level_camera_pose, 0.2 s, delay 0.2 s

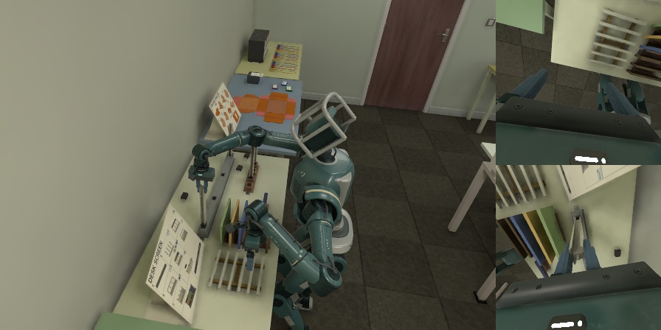R -159 1052 1253, 0 100 0, -99 0 15, 21. L 66 990 833, 0 100 0, 16 0 99, 110. Base. Camera 1342, 3 58 81, 100 -5 0
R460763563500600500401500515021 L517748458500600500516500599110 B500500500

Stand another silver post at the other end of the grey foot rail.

R460766563500600500401500515001
